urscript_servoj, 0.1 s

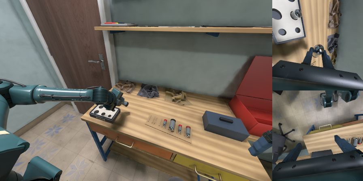R joints 101 75 -89 122 99 -98 48, 362 -316 997, 0 0 -100, 0 100 0, 110. L joints 90 69 -106 123 37 -55 -33, 511 278 915, 71 -3 -70, 67 -30 68, 30. Torso joints 365. Base. Head 20 34. Camera 112 30 1311, 77 28 -56, 34 -94 0
servoj([1.7679, 1.3058, -1.5604, 2.1312, 1.7221, -1.7126, 0.8356]) # right
rq_move(0) # right
servoj([1.5659, 1.1993, -1.8481, 2.1429, 0.6439, -0.9530, -0.5814]) # left
rq_move(186) # left
set_torso([0.365])
set_base([0.000, 0.000, 0.0000])
set_head([0.3514, 0.6004])

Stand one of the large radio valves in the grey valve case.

servoj([1.5953, 1.2608, -1.8770, 2.1326, 0.6714, -0.8975, -0.7996]) # left
rq_move(193) # left
